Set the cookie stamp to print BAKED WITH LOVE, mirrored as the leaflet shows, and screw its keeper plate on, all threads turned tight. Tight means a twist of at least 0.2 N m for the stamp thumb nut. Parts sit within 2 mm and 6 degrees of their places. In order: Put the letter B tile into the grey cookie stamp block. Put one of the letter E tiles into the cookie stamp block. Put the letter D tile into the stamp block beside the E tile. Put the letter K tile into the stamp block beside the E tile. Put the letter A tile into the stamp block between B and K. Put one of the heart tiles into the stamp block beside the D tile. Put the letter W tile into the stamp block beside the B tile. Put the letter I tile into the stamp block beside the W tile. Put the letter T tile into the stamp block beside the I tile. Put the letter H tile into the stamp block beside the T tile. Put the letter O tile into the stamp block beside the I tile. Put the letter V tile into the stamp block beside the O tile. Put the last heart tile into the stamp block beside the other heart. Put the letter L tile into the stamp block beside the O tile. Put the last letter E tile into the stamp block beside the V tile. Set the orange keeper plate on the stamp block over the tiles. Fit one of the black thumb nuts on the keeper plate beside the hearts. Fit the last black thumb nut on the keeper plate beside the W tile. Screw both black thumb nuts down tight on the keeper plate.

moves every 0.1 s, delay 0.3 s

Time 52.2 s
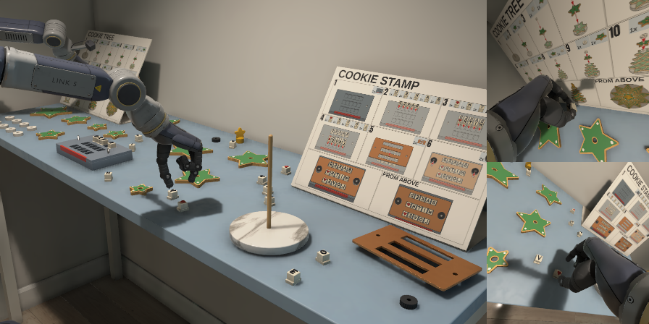C520 R464604504499600500584500554021t515522624i515572625m507543574r490540566l478539560e379531450 L365596692502600501469501405004t515469624i516443626m507455563r490458556l478458551e277538659

L545499461499534499500
L546499461499534499500
L546499462499533498500e538483516
L546500462499534498500e544478516
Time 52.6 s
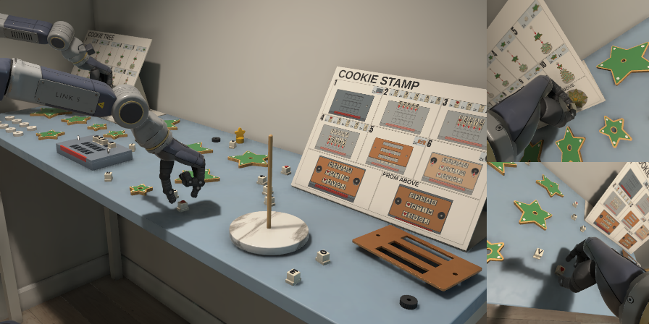C520 R464608504500600500584501554021t515522624i515572625m507543574r490540566l478539560e379533452 L386595675503600499426502433004t515469624i516443626m507455563r490458556l478458551e286533665

L543500461499536499500e548473514
L538499460499536499500e550470510
L526498465499534498500e541475505
L515498470499532498500e526490500
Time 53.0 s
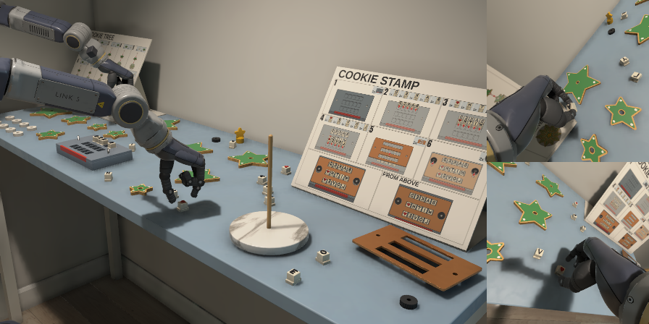C520 R464608504500600499584501554021t515522624i515572625m507543574r490540566l478539560e379533452 L406596657503600496402502479004t515469624i516443626m507455563r490458556l478458551e304524672

L507498472499532499500e515509495
L501498469498535499500
L496499467498538499500
L493499465499541500500e522517488
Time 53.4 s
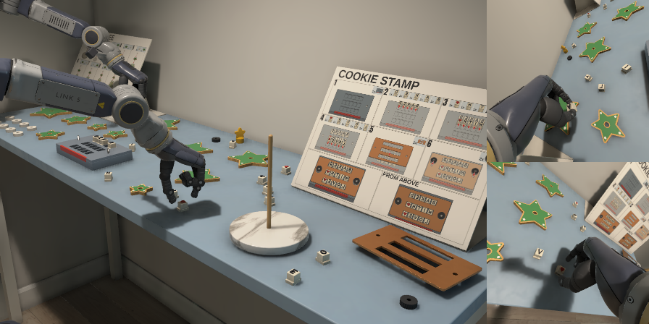C520 R464608504500600500584501554021t515522624i515572625m507543574r490540566l478539560e378533451 L414596643501600494404503529004t515469624i516443626m507455563r490458556l478458551e317519672

L492499463499543500500e532509487
L493499462499544500500e538505485
R499500500 L493500462499544500500e543502481
L492499462499544501500e547498477
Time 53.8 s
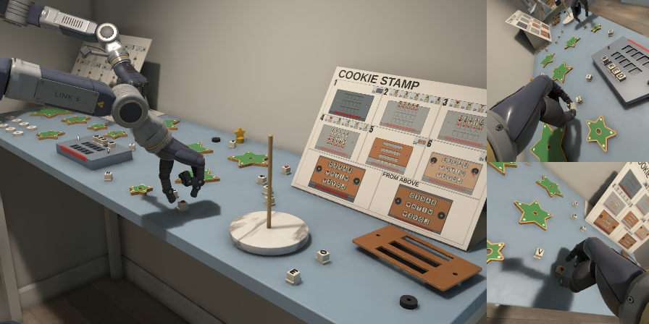C520 R464608504500600499584501554021t515522624i515572625m507543574r490540566l478539560e378533451 L412595629497600492432504573004t515469624i516443626m507455563r490458556l478458551e322526669

L492499462499544501500e549496472
L492500462499543501500e549495467
L492499463500543501500e547494461
L492500464500542501500e544494456
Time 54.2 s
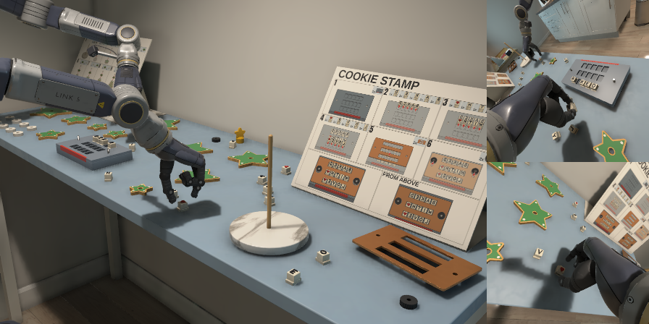C520 R464609504500600500584501554021t515522624i515572625m507543574r490540566l478539560e378533452 L408596611491599494500506600004t515469624i516443626m507455563r490458556l478458551e345526658

L492501465500539501500e539495454
L493507474500530501500e528499460
L495512484500519501500
L497510493500509500500
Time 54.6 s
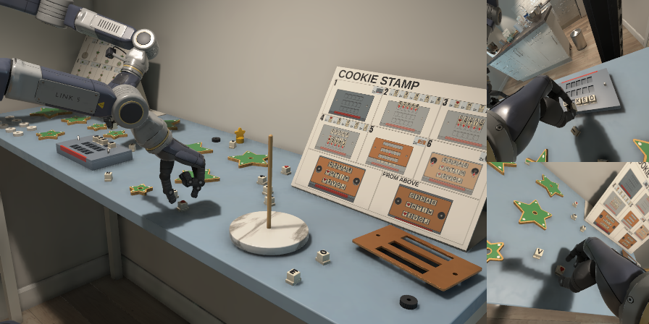C520 R464609504500600500584501554021t515522624i515572625m507543574r490540566l478539560e378533451 L405596595488599500558507581004t515469624i516443626m507455563r490458556l478458551e363524640

hold
hold
hold
hold
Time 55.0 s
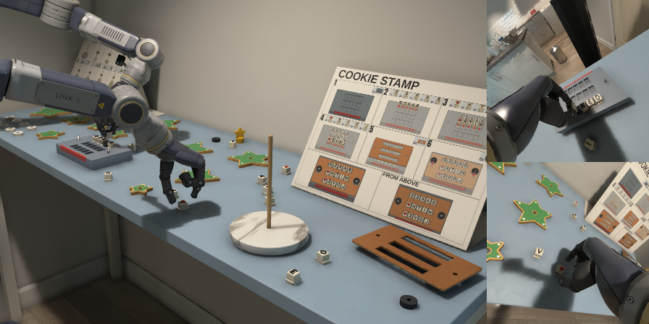C520 R464609504500600500584501554021t515522624i515572625m507543574r490540566l478539560e378533451 L404599590487599503572507569004t515469624i516443626m507455563r490458556l478458551e367525632

hold
hold
R498498502 L498500501
hold
hold
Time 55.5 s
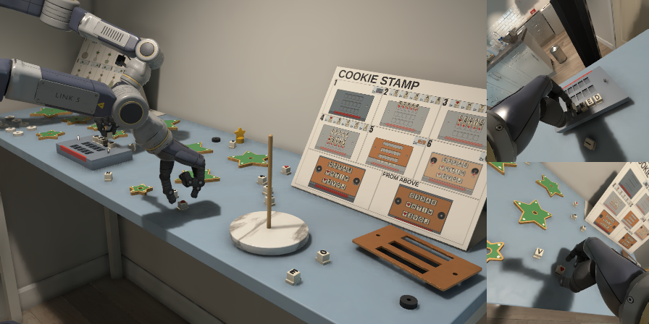C520 R464609504500600500584501554021t515522624i515572625m507543574r490540566l478539560e378533451 L404600590488599503572507569004t515469624i516443626m507455563r490458556l478458551e367525632

L498499501
hold
L498500501500499500500
L496504501499497501500
L495507501498497501500
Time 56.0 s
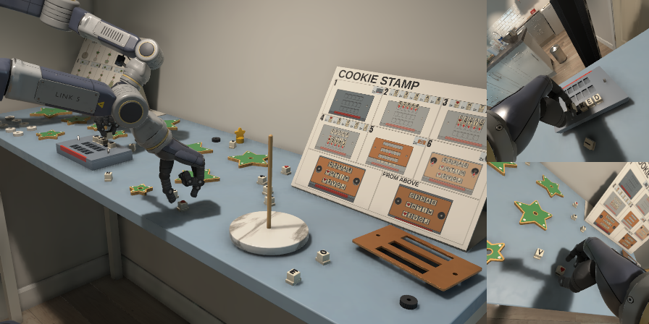C520 R464608504500600500584501554021t515522624i515572625m507543574r490540566l478539560e378533451 L404600591488599503572507569004t515469624i516443626m507455563r490458556l478458551e367525633

L497508501
L498508501
L498508500
L499506500
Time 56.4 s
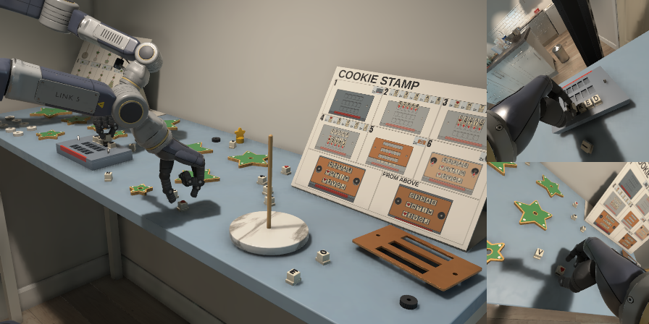C520 R464608504500600500584501554021t515522624i515572625m507543574r490540566l478539560e378533451 L403602591486599501569509572004t515469624i516443626m507455563r490458556l478458551e366526633

L502502500
L501500501500500498500
L498501502499500493500
L495502502498499490500
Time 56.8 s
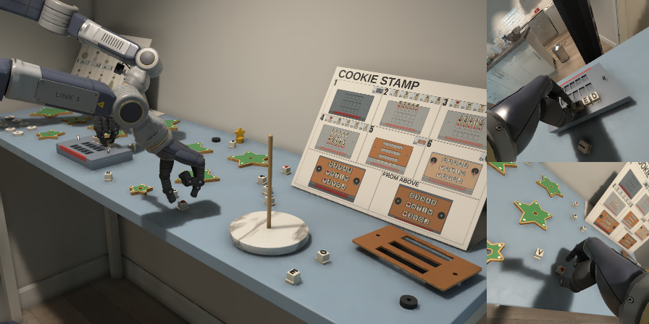C520 R464608504500600500584501554021t515522624i515572625m507543574r490540566l478539560e378533451 L404605591486599501569509571004t515469624i516443626m507455563r490458556l478458551e367528631

L495503502498499492500
L496502501499500495500
L498501500
hold
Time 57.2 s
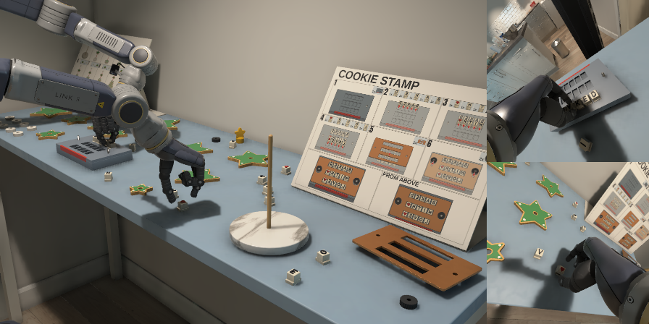C520 R464608504500600500584501554021t515522624i515572625m507543574r490540566l478539560e378533451 L403606591497600499569503572004t515469624i516443626m507455563r490458556l478458551e362529638

hold
L498500501499500500500
hold
hold
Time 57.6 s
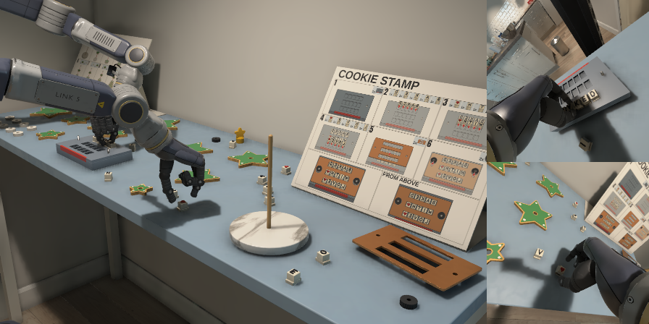C520 R464608504500600500584501554021t515522624i515572625m507543574r490540566l478539560e378533451 L403606591499600499570502572004t515469624i516444625m507455563r490458556l478458551e361529639

R499506500t500505500i499495500 L499500501t501491498i501509497
R498512500501500499500 L500500502t500499500i500501500
R498510501i500495500 Lt500501500i500499500e504496497
R499504500t500504500i500495500 L500498502t500503500i500498500
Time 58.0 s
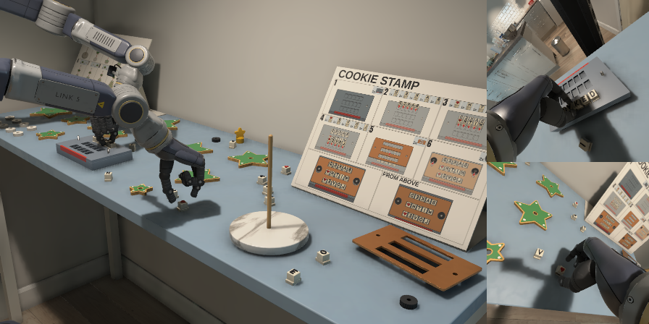C520 R464609504500600500584501554020t515523624i515571625m507543574r490540566l478539560e378534452 L403606591499600498570502572005t515469624i516443626m507455563r490458556l478458551e361529639

R499501501t500504500i500495500 L500494502t500504500i500497500
Rt500504500i500495500 L499488501t500507500i499491499m500500502r500501502l500501501
Rt500504500i501494500 L499482500t500508500i499487499m500502504r500501504l501502503
Rt500504500i501495500 L499480501500498500500t500504500m500501504l501502506
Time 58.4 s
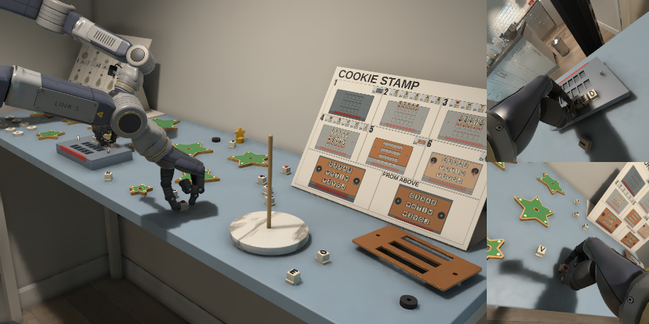C520 R464613504500600501584499553011t515528624i515564626m507543574r490540566l478539560e378536453 L404605591499600498570502572009t515472624i516440626m507455563r490458556l478458551e362528639

Rt500504500i501494500 L504481505500491500500i500495500m499501507r500501506l500500504
Rt500503499i500496499 L511485509501482500500m499500506l500500502
Rt501509497i501490496m500500497r500500498l501501498 L518492515501471500500m500500506r500500504l500500502e489497515
Rt502516494i503484493r500500497 L523499519501462500500m500500502r500500502e485501517
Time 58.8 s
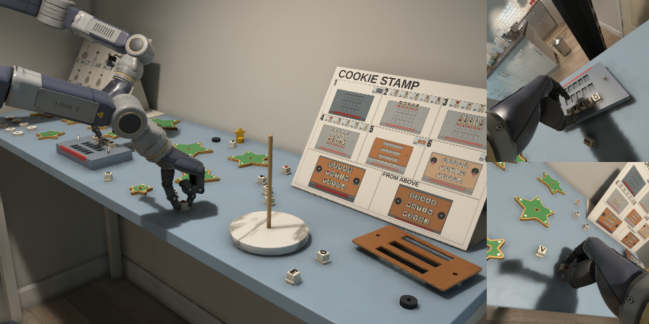C520 R464613504500600501584499554005t515532625i516560626m507543574r490540566l478539560e378536453 L405598592499600498565502576021t515478624i515428625m507457568r490459561l479460556e361525643

R499497501t502517494m500500497r500500497l501500497 L524510520501461500500m500500502r500500502l500500502e484508513
R499494501t502517494i503484494m500500497r500500497l501500498 L521521517501465499500e486513507
R498488500m500500497r500500497l500500498 L512528510501479499500e493515498
R498480500m500500497r500500497l500500498 L503528504500493499500e500514491
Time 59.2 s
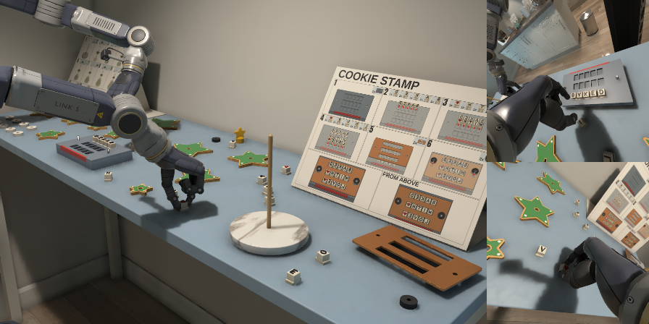C520 R464613504500600501584499554004t515532624i516558625m507544572r490540564l479540558e378536453 L413596598499600500527501596021t515478624i515428625m506457573r491460565l478460558e356524648

R499473500t502516495m500500497r500500497l500500498 L499518500500499499500l501501501
R496469504
R484472519500499501500m500500497r500501497l500501498e502486492
R471479534500498502500e502490495
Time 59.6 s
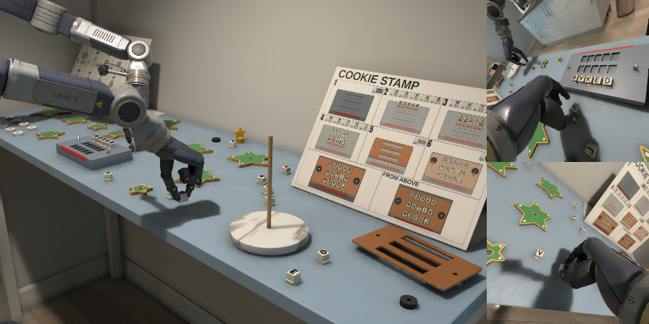C520 R463606504500600500584499553003t515533624i517558625m507544568r490540560l479540555e378533451 L418608602499600500501500600021t515478624i515428625m506457574r491460566l478460559e353530649

R463489543500497502500m500500497l500501498e502497500
R461496546501497502500
R461499547501497502500m500501498r499501499l500501499 L499500500
R461500546501497502500
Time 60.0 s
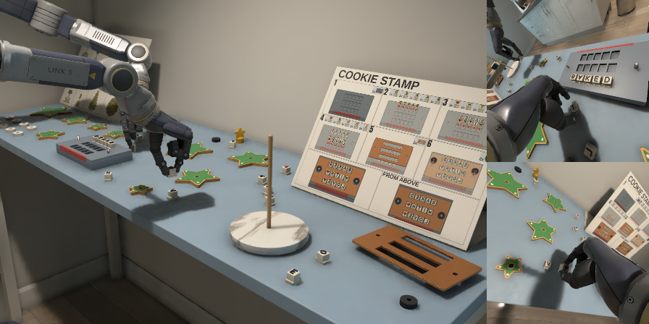C520 R453596516499600501583501556003t515533624i517558625m507544565r490541557l478541552e378528447 L418608602500600500501500600021t515478624i515428625m506457574r491460566l479461560e353531648

R461499546501497502500e507513515
R461499546501497502500r500502499e509513518
R461499546500497502500e509515522
R461500546500497502500e510516526
